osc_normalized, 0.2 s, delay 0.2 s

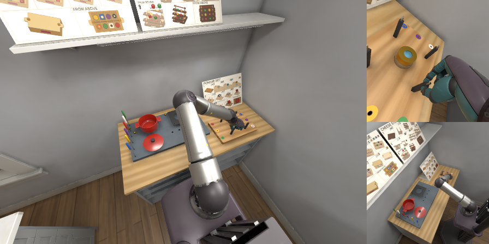R 385 -453 99, 0 -3 -100, -4 -100 3, 0, tips 15 35 124, 17 56 125, 7 44 70, -10 37 59, -21 39 56. Base. Camera 14 122 832, 60 -26 -76, -39 -92 0

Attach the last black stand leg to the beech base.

[0.002, -0.001, 0.032, 0.000, 0.000, 0.000, 1.00, -0.014, -0.131, 0.051, -0.020, 0.132, 0.060, 0.000, 0.000, 0.000, 0.000, 0.000, 0.000, 0.000, 0.000, 0.000, 0.000, 0.000, 0.000]
